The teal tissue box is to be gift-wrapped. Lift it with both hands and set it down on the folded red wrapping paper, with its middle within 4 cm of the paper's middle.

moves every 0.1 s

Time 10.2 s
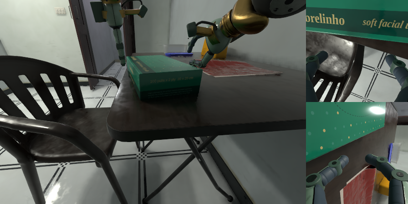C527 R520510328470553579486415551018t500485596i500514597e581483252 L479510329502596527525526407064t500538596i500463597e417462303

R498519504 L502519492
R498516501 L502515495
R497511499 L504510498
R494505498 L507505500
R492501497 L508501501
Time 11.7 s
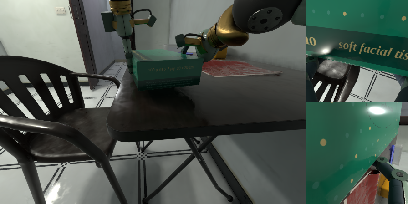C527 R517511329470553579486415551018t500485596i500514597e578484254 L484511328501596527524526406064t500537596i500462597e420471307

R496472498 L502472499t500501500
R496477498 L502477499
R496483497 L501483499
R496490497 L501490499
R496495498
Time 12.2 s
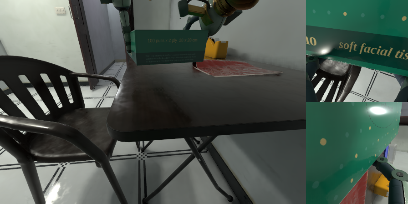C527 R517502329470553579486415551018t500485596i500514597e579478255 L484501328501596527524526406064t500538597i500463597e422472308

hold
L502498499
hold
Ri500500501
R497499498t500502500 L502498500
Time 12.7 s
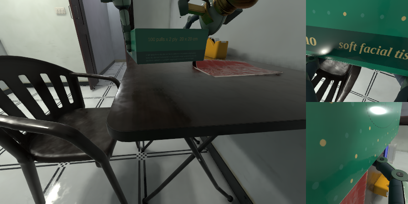C527 R517501329470553579486415551018t500485596i500514597e579478255 L484501328501596527524526406064t500537597i500463597e422472308

R503499500500501500500 L508498503500500499500
R511499503500502500500 L515499507500501499500
R523499507500504500500 L527499513501503499500e533532523
R533499511500506500500 L537499518501505499500e544524526
R538499513500507500500i500501500 L543498521500506500500e545512525
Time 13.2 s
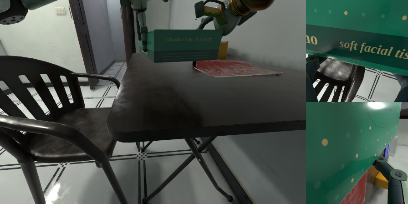C527 R527502332475553581489416552017t500486597i500514597e582477252 L494502334503596527519526405064t500538597i500463597e434484317

R538498513501507501500 L544498522500507500500t500501499e543502521
R537498513501506501500 L543498522501507499500e539495517
R537499513500506500500 L543498521501506499500e537492514
R538498514500507500500i500501499 L544498522500506499500i500499500e541493512
R538498514501507500500 L544498522500507499500
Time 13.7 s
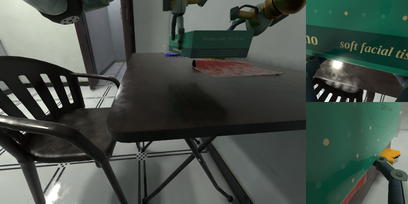C527 R549502340485553583496416554018t500486597i500514597e585475248 L516502346506596526507526404064t500538596i500463597e455482325

R537499514501507500500 L544498521500507499500
R537498514501507500500 L544498521501507499500
R537498514501507500500e496496505 L544498521501506499500t500500501
R537498514501507500500 L544498521500506499500
R537500514500507500500 L544500521500507499500
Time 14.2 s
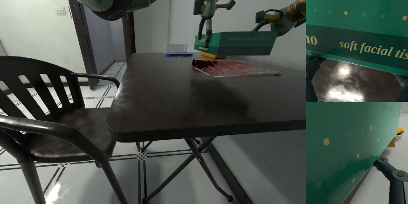C527 R570502348496553585503415553018t500486597i500514596e584474249 L539502358510596525494526403064t500538597i500463597e478480326

R534502513500507500500 L542502520500507499500
R525507510501505500500i500500501 L532507515501505500500
R515512506501503500500 L520512508
R505518502 L510518503500501499500
R499521499t500500499i500499500 L504522499
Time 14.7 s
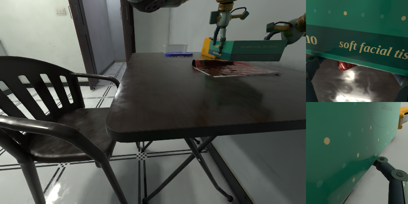C527 R583508353503553585507415553018t500486597i500514597e580478253 L553508365512596524486526404064t500538597i500463597e494478321

R497520499 L502520498t500501499
R496517499 L501517498
R496512499 L501512498t500500499
R496509498t500501500 L501508497
R496505498 L501504497
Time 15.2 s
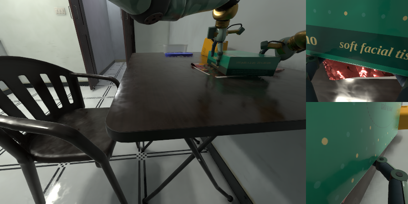C527 R584517353503553585507415553017t500486596i500514597e579483253 L553516365512596524486526404064t500538596i500462597e494483321

R496502499 L501502498
R496500499
Lt500501500
hold
hold
R500499498t500488500i500512499 L496499498t500512500i500488500
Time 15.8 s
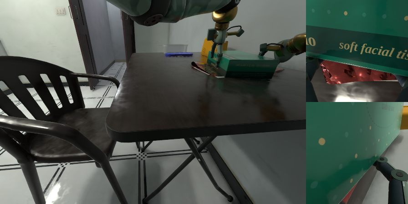C527 R584517353503553585507415553018t500486596i500514597e579484253 L553517365512596524486526404065t500538596i500462597e494483321

R505499497t500486500i500514499 L492498498t500515500i500486500
R508495497t500486500i500515499 L489495499t500515498
R509489496t500496500i500506500 L489490499t500503499i500498499
R507480494i500500501e505489497 L489481498t500498500i500503500
R505472490t500502500e510483493 L488472495t500496501
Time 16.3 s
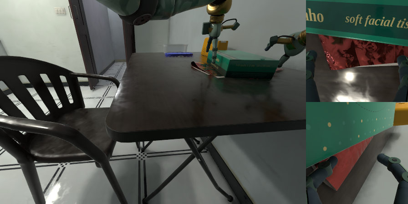C527 R588512352503553585507415553043t500473596i500527597e580481252 L548511365512596524486526404083t500550596i500451597e489483323

R500465483i500498500e516479486 L486465488
R495462475t500501500e521477476 L483462480
R491465467e522478472 L480465473
R490471463 L479471470
R490479466 L481479472e480493503
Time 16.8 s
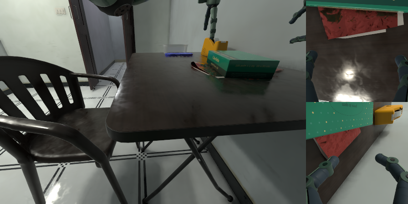C527 R585495337503553585507415552040t500474596i500525597e591470239 L538494354513596524486526404083t500549596i500452597e478478326

R490487473 L485487477e483492502
R494494484 L491494487e491494501
L497498495
hold
hold
L499499499501500500500
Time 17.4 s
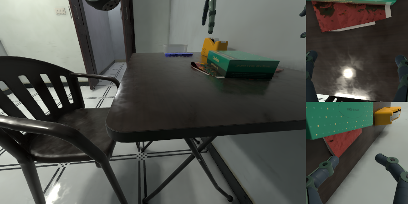C527 R583493332503553585507415553040t500474596i500525597e594468233 L535492349512596524486525404083t500549596i500452597e472476327

hold
R498499499
hold
hold
hold
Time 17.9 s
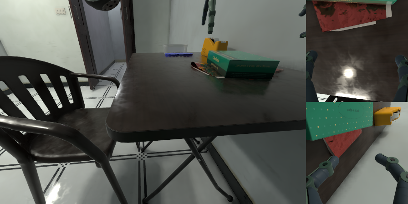C527 R583492332503553585507415553040t500474596i500525597e594468233 L535492349512596525487526404083t500549596i500452597e472476327

hold
hold
hold
hold
hold
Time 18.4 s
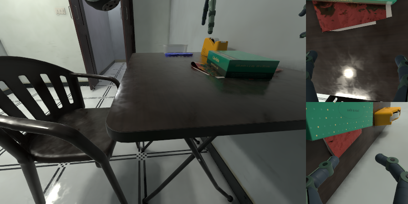C527 R583493332503553585507415553040t500474596i500525597e594468233 L535492349512596525486526404083t500549596i500452597e472476327

done
